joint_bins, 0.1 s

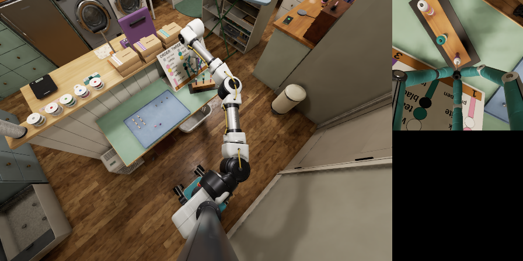R joints 107 46 -84 49 86 -104 -88, 698 -541 184, 0 0 -100, -2 100 0, 12, tips 0 -14 198, 10 6 199, -10 6 199. Torso joints 253. Base. Camera 130 -47 951, 27 -23 -93, -66 -75 0

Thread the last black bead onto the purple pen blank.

126 129 129 131 128 130 129 0 128 128 128 128 128 128 128 128 128 128 128 128 128
